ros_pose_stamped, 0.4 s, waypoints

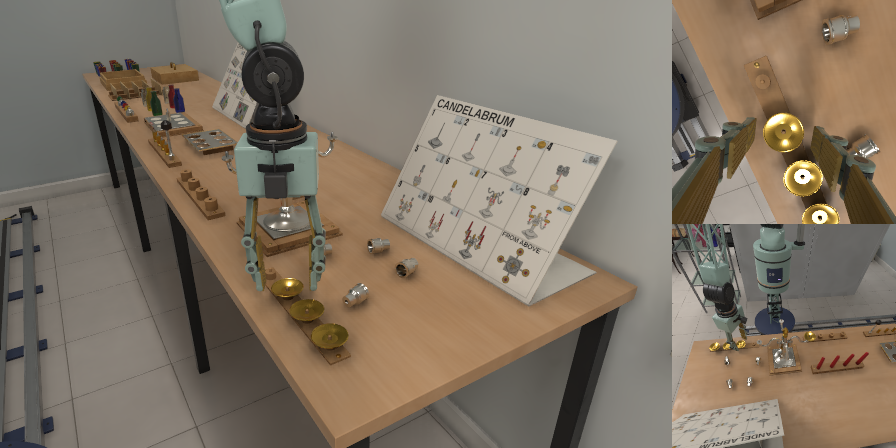R 686 -258 52, 0 1 -100, 87 -50 -1, 77. Base. Camera 412 -921 507, 44 78 -45, 87 -50 -2
pose: {position: {x: 0.6865, y: -0.2578, z: 0.0520}, orientation: {x: -0.866, y: -0.501, z: 0.000, w: 0.003}}
gripper: {position: 0.0774}
base: {forward: 0.0000, left: 0.0000, turn_left: 0.000}

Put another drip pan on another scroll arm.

pose: {position: {x: 0.6861, y: -0.2578, z: 0.0451}, orientation: {x: -0.866, y: -0.501, z: -0.002, w: 0.001}}
base: {forward: 0.0000, left: 0.0001, turn_left: 0.000}
